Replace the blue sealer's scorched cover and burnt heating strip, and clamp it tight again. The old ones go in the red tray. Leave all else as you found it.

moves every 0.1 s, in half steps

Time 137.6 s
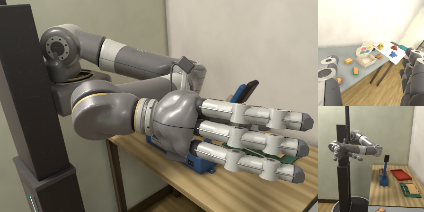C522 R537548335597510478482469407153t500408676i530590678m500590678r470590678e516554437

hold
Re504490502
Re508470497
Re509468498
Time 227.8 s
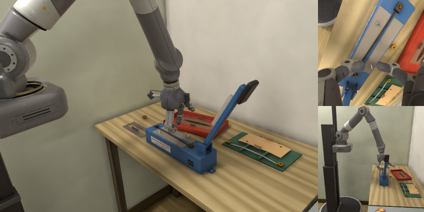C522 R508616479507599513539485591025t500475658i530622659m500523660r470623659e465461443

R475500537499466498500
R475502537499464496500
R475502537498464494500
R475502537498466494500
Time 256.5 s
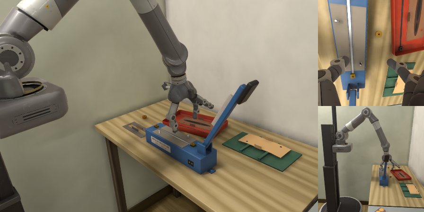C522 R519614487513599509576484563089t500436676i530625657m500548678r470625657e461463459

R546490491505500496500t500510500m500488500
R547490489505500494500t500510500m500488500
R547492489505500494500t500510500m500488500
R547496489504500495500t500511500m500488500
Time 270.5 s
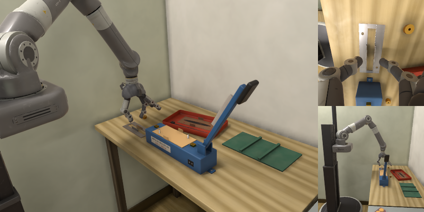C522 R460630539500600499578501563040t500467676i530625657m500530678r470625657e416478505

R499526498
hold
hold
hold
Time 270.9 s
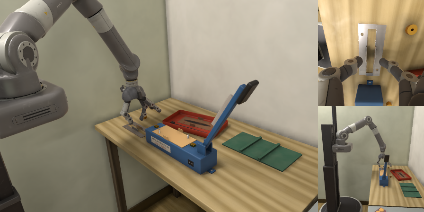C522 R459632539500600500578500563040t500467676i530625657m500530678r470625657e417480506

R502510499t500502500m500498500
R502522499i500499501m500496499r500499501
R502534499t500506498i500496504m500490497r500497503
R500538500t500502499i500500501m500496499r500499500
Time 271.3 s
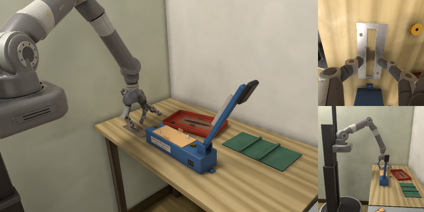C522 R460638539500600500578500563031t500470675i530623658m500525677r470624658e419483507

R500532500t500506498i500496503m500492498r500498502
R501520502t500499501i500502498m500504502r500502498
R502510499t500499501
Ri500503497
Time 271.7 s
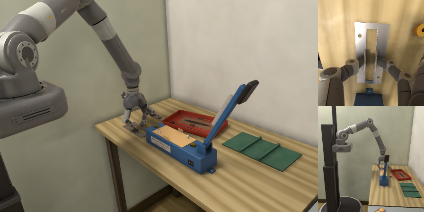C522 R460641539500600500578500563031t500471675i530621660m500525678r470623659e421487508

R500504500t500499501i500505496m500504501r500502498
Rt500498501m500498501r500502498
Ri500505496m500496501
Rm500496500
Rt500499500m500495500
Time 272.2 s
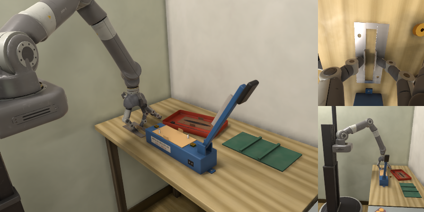C522 R460641539500600500578500563031t500470676i530624658m500524678r470622659e421487508

Rm500494500
Rt500501500m500499500
Rt500505499i500498502m500493498r500501499
Rt500510497i500494505m500487495r500498502
Rt500512496i500493506m500483493r500494505
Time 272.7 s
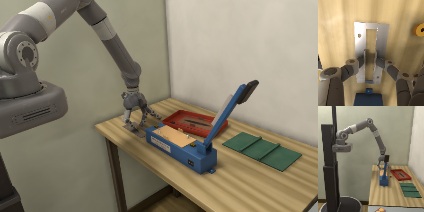C522 R460641539500600500578500563027t500472675i530621660m500521678r470620661e421487508

Rt500511497i500492506r500492507
Ri500492506m500483494r500491507
Ri500492506r500493505
Ri500492505r500494504
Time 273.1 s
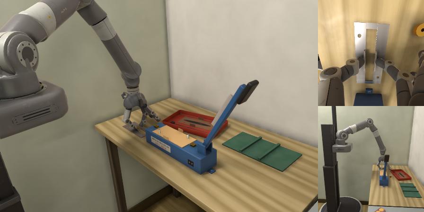C522 R460641539500600500578500563026t500472675i530612667m500521678r470611668e421487508

R499502498i500492505r500497502
R499490498i500492505r500497502
R499472498i500492505r500496502
R500440500t500511497i500492505r500497502
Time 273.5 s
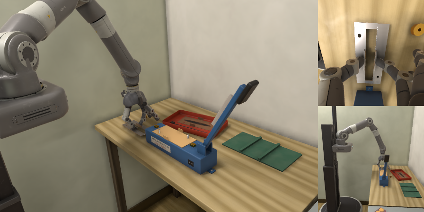C522 R460637539500600500578500563026t500472675i530603673m500520678r470606672e420485507

R502416499
R503402498r500497502
R504404492i500499500r500499501e467438470
R519424475e484450469
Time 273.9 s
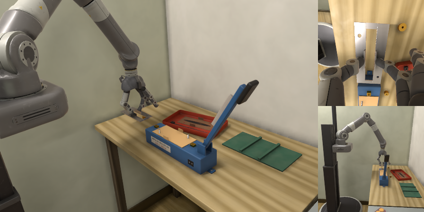C522 R461617538500600501578499563026t500472675i530598675m500520678r470604673e414471501

R535450456
R553476437i500498501r500503498
R562492426
R563498422
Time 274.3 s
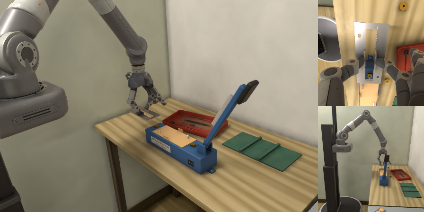C522 R472612524500600500578500563026t500472675i530597676m500520678r470606672e421464494

R565500420
R565500420
R563498422
R563498422
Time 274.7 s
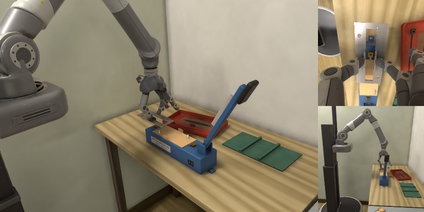C522 R487612506500600500578500563026t500472675i530596676m500520678r470606672e433462486

R565498420
R565500420e545504471
R560500424
R548508438
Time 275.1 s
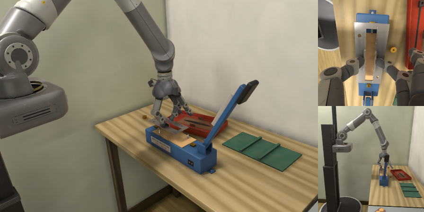C522 R501613489500600500578500563026t500472675i530596676m500520678r470606672e444463479

R536516455
R520522477
R505522494
R498514501
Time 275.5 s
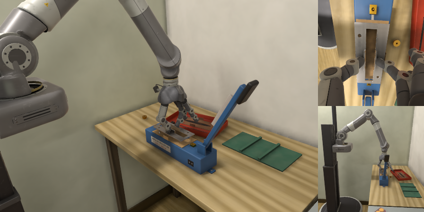C522 R504617485500600500578500563026t500472675i530596676m500520678r470606672e450466476

hold
hold
hold
R500500500498500501500
R501502502497500502500
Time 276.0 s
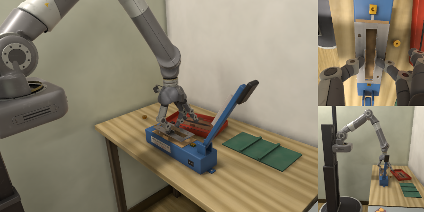C522 R504618485500600500578500563026t500472675i530596676m500520678r470606672e450466477

R502504503
R501504502
R500504500
R500506500
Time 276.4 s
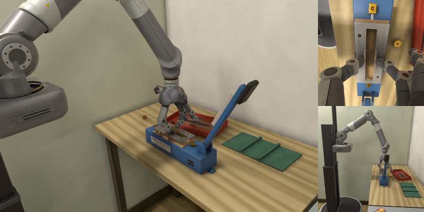C522 R505619485499600499578502563026t500472675i530596676m500520678r470606672e451468478

hold
hold
hold
R499504498
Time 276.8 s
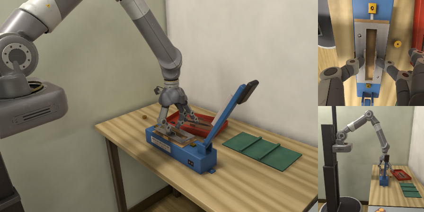C522 R505620485499600499578502563026t500472675i530596676m500520678r470606672e451468478

R500512500
R500514500
R499510498
R499506498
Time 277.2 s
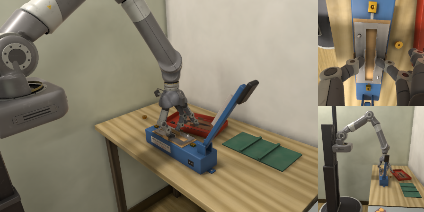C522 R505622485499600499578502563026t500472675i530596676m500520678r470606672e452470478

R500504500t500508498i500499500m500488496r500502499
Rt500503499i500499500m500496499r500501500
Rt500499500i500501500m500501500
Rt500498500i500501500m500502500
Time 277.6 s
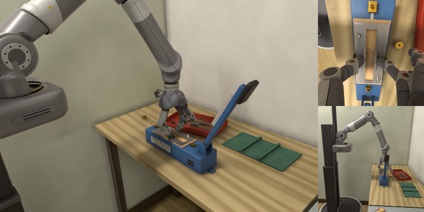C522 R505623486499600499578502563027t500471676i530596676m500521678r470606671e453470479

Rr500499500
hold
hold
hold
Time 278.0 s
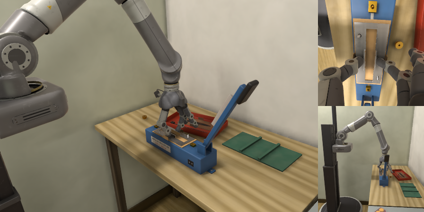C522 R505623486499600499578502563030t500469676i530597676m500523678r470600675e453470479

R500484500t500499500m500501500
R500468500500502500500m500502500
R502464503500510500500t500501500i500505497m500504500r500509495
R506472511500518500500i500515491m500504500r500511493
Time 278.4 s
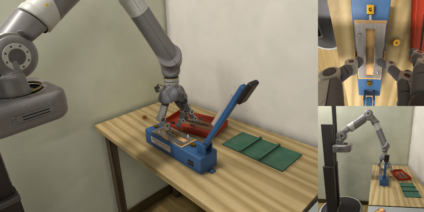C522 R505617486499600499581501559033t500469676i530598675m500525678r470601674e450467478

R511482517500528500500i500521487r500517489
R513492518500536500500i500519487r500520485
R515496519500538500500i500514489
R514496522500538500500i500509493r500510491
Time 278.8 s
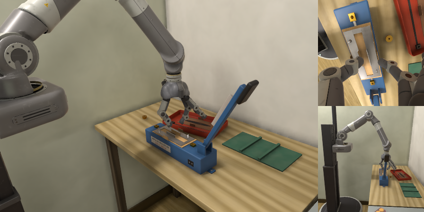C522 R508615490499600499594501535034t500470676i530620661m500527678r470619662e447468482

R514498522500538500500i500506495r500508493
R513500520500538500500r500505496
R515498519500538497500
R515500519500538497500r500503497
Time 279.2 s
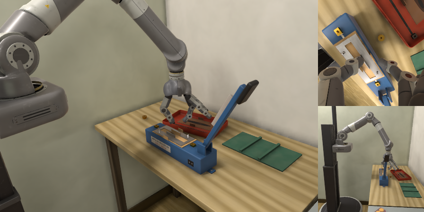C522 R511614495500600499600500506034t500470675i530624657m500527678r470623658e445472487

R513500520500538500500
R513500520500536500500e489524526
R513502520500536500500
R513502520502538499500
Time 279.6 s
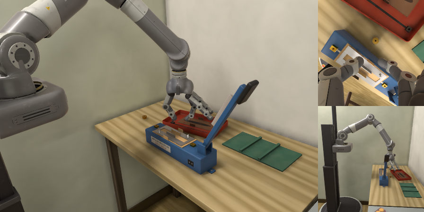C522 R514615499499600500597501477034t500470675i530624657m500527678r470625657e443477492

R515504519502538499500
R515506519500538500500
R513516520499538498500
R513530520500536497500
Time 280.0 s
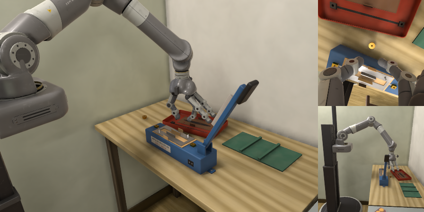C522 R517616503500600500588500452034t500470675i530624657m500527678r470625657e442483496

R508556514502526499500
R506574508500514500500
R504566502
R500546500
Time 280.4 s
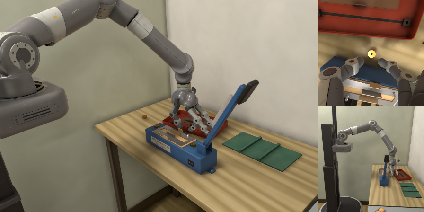C522 R518631506499600499581500441034t500470675i530624657m500527678r470625657e445494500

R499520498502500499500
R499506498
hold
hold
R500508500m500499500
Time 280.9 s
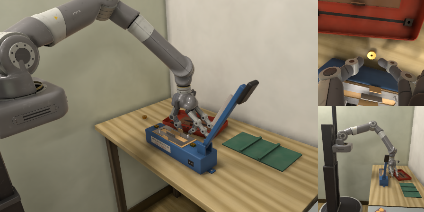C522 R518633505500600500581500441034t500470675i530624657m500527678r470625657e446496500

R503518500t500503500i500498502m500495499r500498502
R504532499t500499500i500501500m500499500r500500501
R506540498t500500501m500501500e508536507
R503534498t500499500e506530505
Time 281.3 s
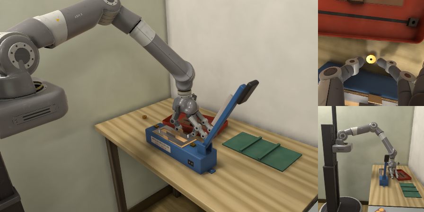C522 R519639505500600500581500441032t500471676i530625657m500525678r470625657e448502500

R500520500
R500510500r500501499
hold
Rr500502498
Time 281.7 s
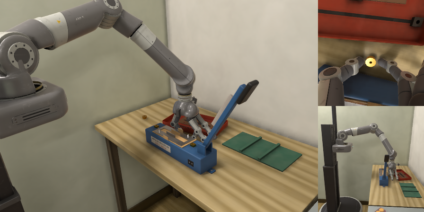C522 R519642505500600500581500441033t500470676i530624658m500527678r470623658e449503500

Rt500503500m500497500
Rt500504500m500496500r500502498
hold
Rt500504500m500496500
Rt500504500m500496500
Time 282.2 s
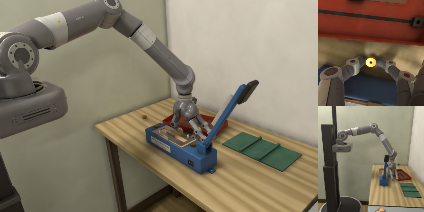C522 R519642505500600500581501441027t500473676i530624658m500523678r470622659e449503500

Rt500504500m500496500
Rt500504500m500496500
Rt500504500m500501500
R502504499t500503499i500499500m500495498r500501498
Rt500507498i500496503m500488496r500498502
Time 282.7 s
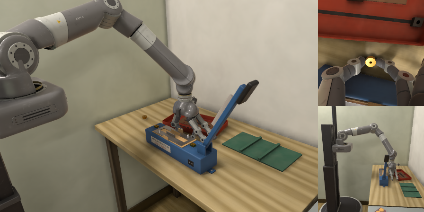C522 R519642505499600500581501441023t500475676i530623658m500521678r470622659e449503500

Rt500511496i500493506m500482493r500494505
Ri500493506m500484494r500493506
Rt500512496i500494504m500484494r500492506
Ri500494504r500493505
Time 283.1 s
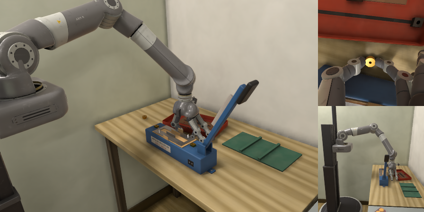C522 R519642506499600500581501441020t500476675i530612667m500519677r470612668e449503500

Rr500495503
R500500497i500493504r500498501
R500488497499496498500
R502470499499492498500i500493504
